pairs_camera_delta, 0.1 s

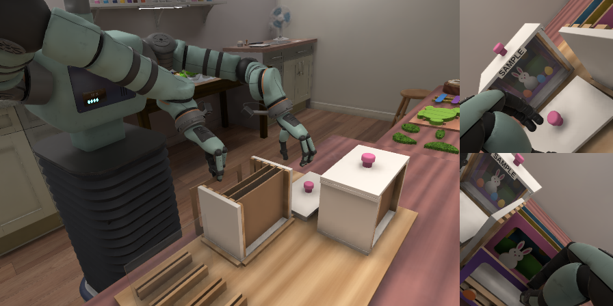R -27 51 608, 12 92 38, 63 22 -74, 0, tips 13 32 105, 14 43 105, 5 37 59. L 163 15 708, 7 90 43, -72 -25 64, 38, tips 13 -14 104, 18 -64 105, 4 -65 105. Base. Camera 1207, -7 -90 -43

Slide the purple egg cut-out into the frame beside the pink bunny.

R: position x=-1 y=-12 z=-4 thumb thumb_x=+0 thumb_y=+5 thumb_z=-1 index index_x=+0 index_y=+0 index_z=-1 middle middle_x=+0 middle_y=+0 middle_z=+0 | L: grip=+1 thumb thumb_x=+0 thumb_y=+0 thumb_z=+0 index index_x=+0 index_y=+0 index_z=+0 middle middle_x=+0 middle_y=-1 middle_z=+0 | base forward=+0 left=+0 turn_left=+0.0
